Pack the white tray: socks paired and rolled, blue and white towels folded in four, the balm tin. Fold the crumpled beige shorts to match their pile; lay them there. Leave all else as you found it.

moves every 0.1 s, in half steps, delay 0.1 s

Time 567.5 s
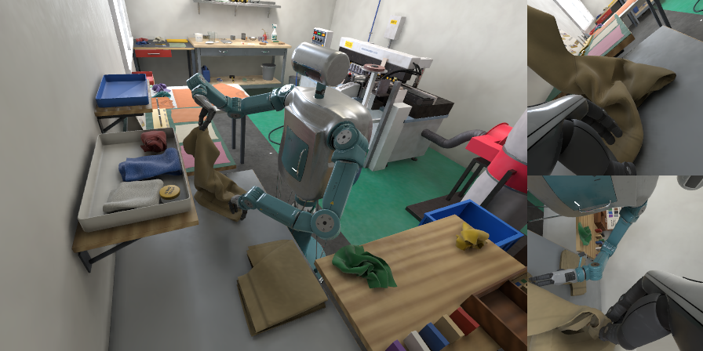C537 R442624494478574437580477445000t515536625i521550626m504551626e471633575 L485707450497600504564505424037t515479624i521427626m504427625e561654391

L494524506
L496522505
L498520504
L499518503
hold
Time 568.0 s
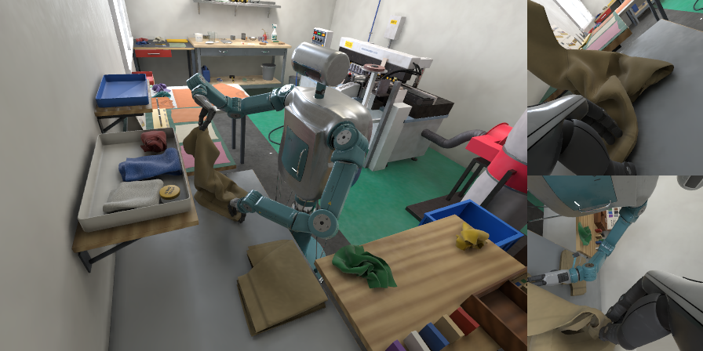C537 R443623494478574437580477445000t515536625i521550626m504551626e471633575 L484712451496600504564505424038t515480624i521427626m504427625e561656393

L500508500
R500500500 Lt501500500
L502508499
hold
Lm499499500
Lt500498500i500502500m500501500
L501508502t500495500i500505500m500505500
L499508503503500501500i500506500
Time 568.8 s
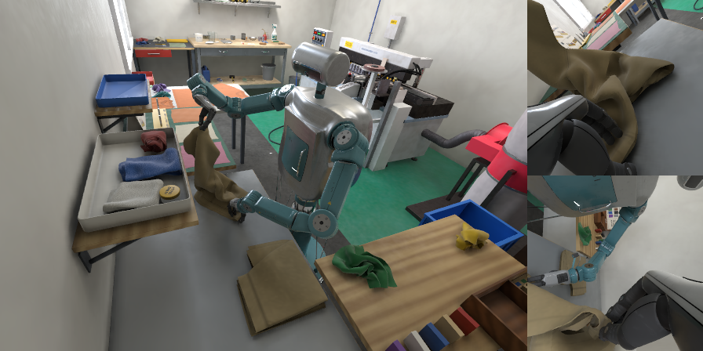C537 R443623494478574437580477445000t515536625i521550626m504551626e471633575 L484712451496600503564505424037t515480624i521429626m504429625e560656393

L498508504i500506500m500505500
L496508505t500495500i500506500m500505500
L496508505501500502500t500494500i500506500m500505500
L499508506504500502500t500494500i500506500m500505500
L499510506504500502500t500493500i500507500m500505500
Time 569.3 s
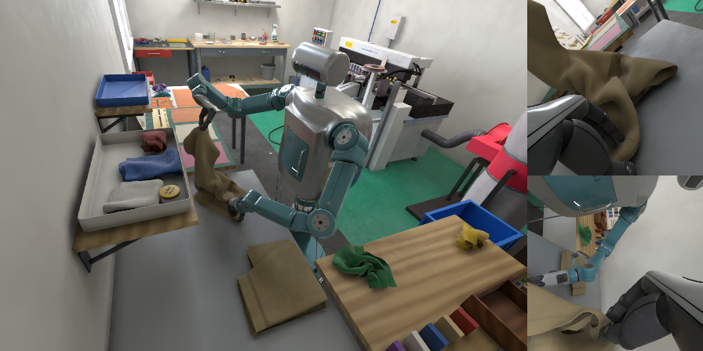C537 R443623494478574437580477445000t515536625i521550626m504551626e471633575 L483712452495600505564507424026t514478625i521437626m504437625e560656394

L498510504504500502500t501492500i500507500m500505500
L496510505505500504500t501491499i500507499m500505500
L497512507505500504500t501489499i500508499m500505500
L497512507506500506500i500507499m500505500
L499512506506500506500t500492500i500506500m500505500
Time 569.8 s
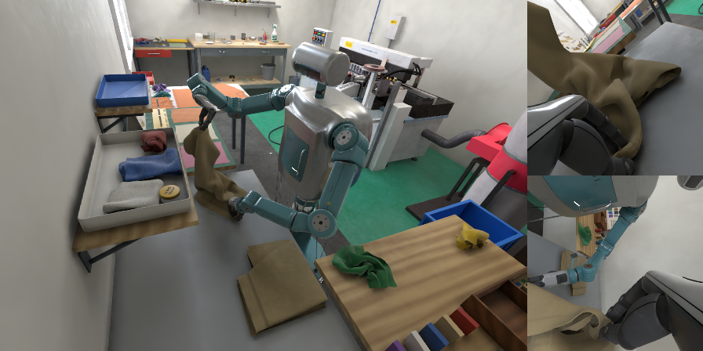C537 R443623494478574437580477445000t515536625i521550626m504551626e471633575 L482712453492599508564511424012t515473625i521448626m504444625e560657394

L499512503t500492499i500505499m500505500
Lt500491499i500504499m500506500
Lt500490499m500506500
hold
Lt500491499
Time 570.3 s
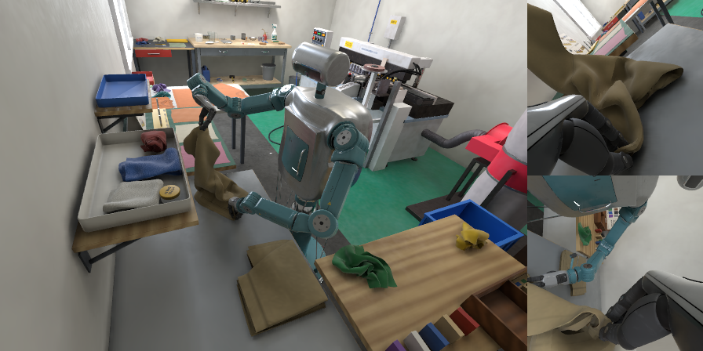C537 R443623494478574437580477445000t515536625i521550626m504551626e471633575 L482712454491599509564513424002t515468626i521451625m504451626e561657394

Lt500491498m500503498
Lt502478493i498511496m501508496
Lt503467486i497519491m501511493
Lt504463483i497522489m501513493
hold
L501510502
R500496500499502498500 L501502502t504463483i496522489
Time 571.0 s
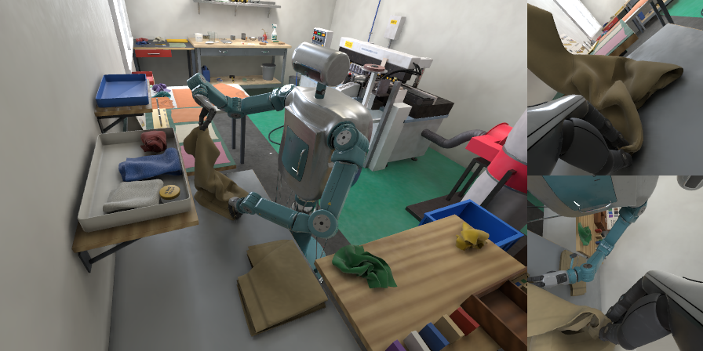C537 R443623494478574437580477445000t515536625i521550626m504551626e471633575 L482712454491599510564513424000t515466625i522451625m504453626e561657394

R501494502 L503490501
R503492505499504498500 L502478499
R507492507498504497500 L501470497
R510492508498504497500 L501464497
R510492508499504496500 L501462497
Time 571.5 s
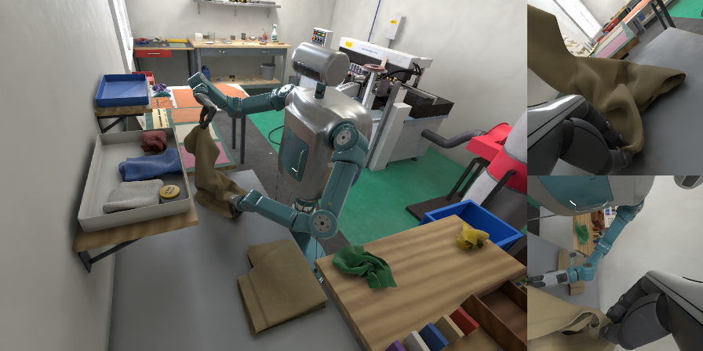C537 R444622495478574437578475443000t515536625i521550626m504551626e472633577 L482707454491599510564513424000t515467625i522452625m504452626e561655392

R509492511501504494500 L504458495504504502500
R512490511500504493500 L508454490505506504500
R515490516500506493500 L512446482503506505500
R518490519500508493500 L518440481503504505500
R522490522500508493500 L523436477504504507500
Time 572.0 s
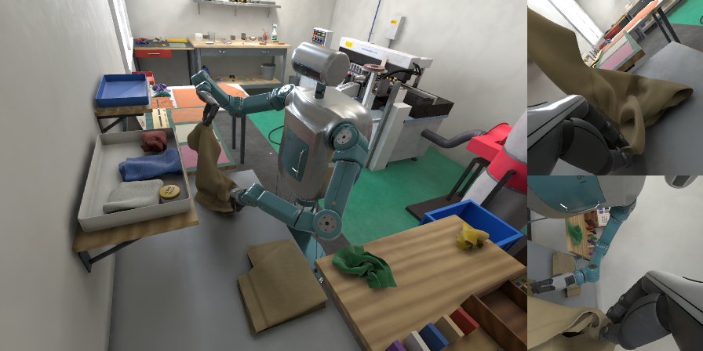C537 R447619498479576438574471439000t515536625i521550626m504551626e473633582 L484694451488598513561517422000t515467625i522452625m504452626e564650387

R523490523499506491500 L526432473504506507500
R524490525499506491500 L526428471503506505500
R523488528500506493500 L530428468505506504500
R526488528500506493500 L531426467505506504500
R526490528502506492500 L531426467503506505500e534450468
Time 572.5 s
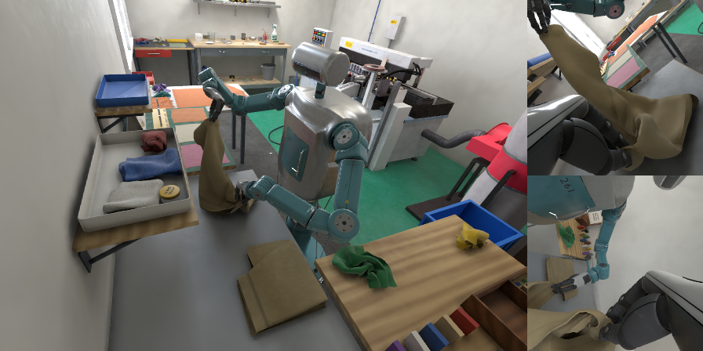C537 R453616505480577439568466435000t515536625i521550626m504551626e477633590 L491675443483597517556524421000t515467625i522452625m504452626e573640378

R523490528502506492500 L530428468503506505500
R520490527500506493500 L530430468503504505500
R522488526499506491500 L529432471505504504500
R521490524499506491500 L526436473505506504500
R518490524500506493500 L522440476503506505500
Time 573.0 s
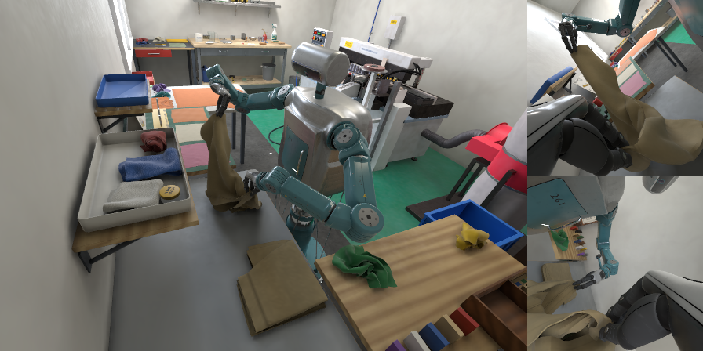C537 R460614512482578440561461431000t515536625i521550626m504551626e482632598 L499656436479596521551529419000t515466625i522452625m504452626e582628372

R516490521501504494500 L522442478503504505500
R516490521502504496500 L523444480503502505500t504462483
R516490521502504496500 L522446478503502505500
R516490521e517488525 L520446480502504503500
R515490519499502496500 L521446481502504503500
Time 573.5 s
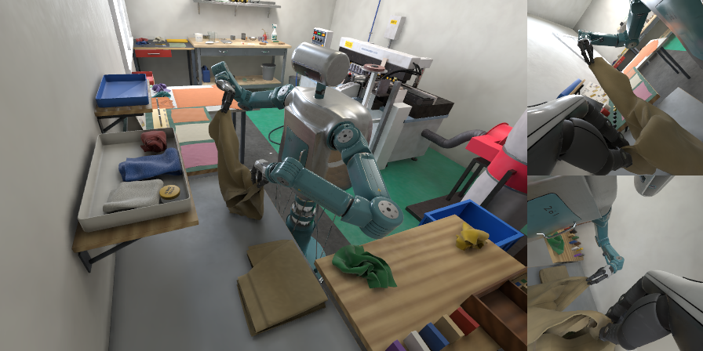C537 R464611518483580442556459428000t515536625i521550626m504551626e486630604 L505641430475594524547534418000t515466625i522452625m504452626e590620370

R513490520499504496500 L521446481503504505500
R514490522501504494500 L521448481503502505500
R516490521502504496500 L521448481503502505500
R513490520501504497500 L519450482502504503500
R512490518499504496500 L519450482502504503500
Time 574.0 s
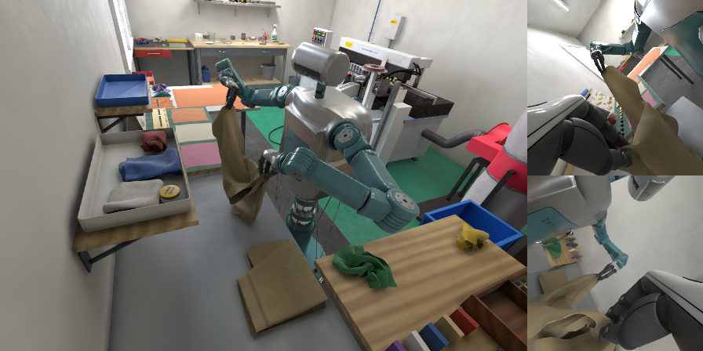C537 R468609523484581443552458426000t515536625i521550626m504551626e490628609 L510627425472592527543538418000t516466626i522451625m504452626e596613370

R512490518501504494500 L519452482503502505500
R512490518502504496500 L519452482503502505500
R512490518501504497500 L521454484502504503500
R510492519499504496500 L519454485502504503500
R509492518501504494500 L517456486503502505500
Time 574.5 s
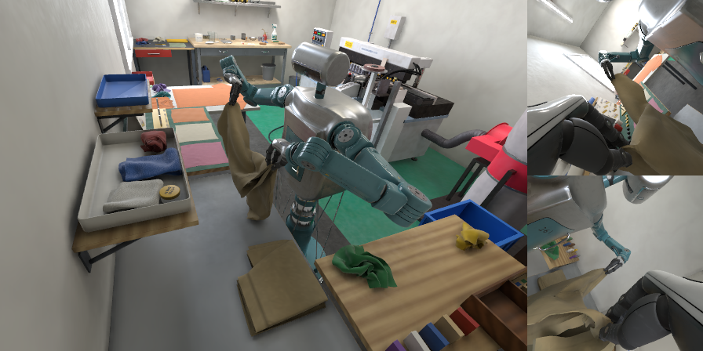C537 R471606528485581444548456424000t515536625i521550626m504551626e494627612 L515614421469590530539541418000t516466625i522451625m504452626e601607370

R509490518502504496500 L519456485502502506500
R511490517501504497500 L517460486501504504500
L511474491501502502500
hold
R498500501
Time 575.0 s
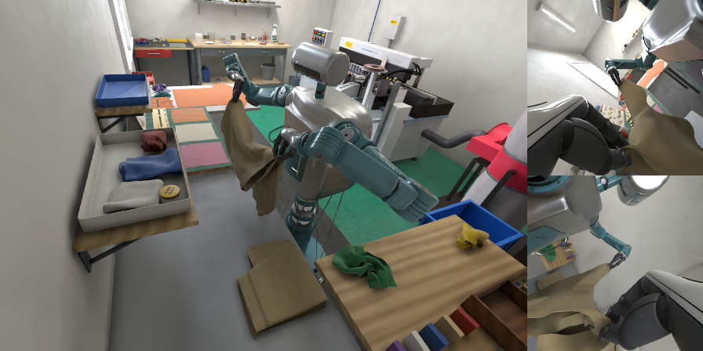C537 R473605532486582444544455422000t515536625i521550626m504551626e496628613 L519605418466589532536544418000t516466625i522451625m504452626e603604371

hold
hold
hold
hold
hold
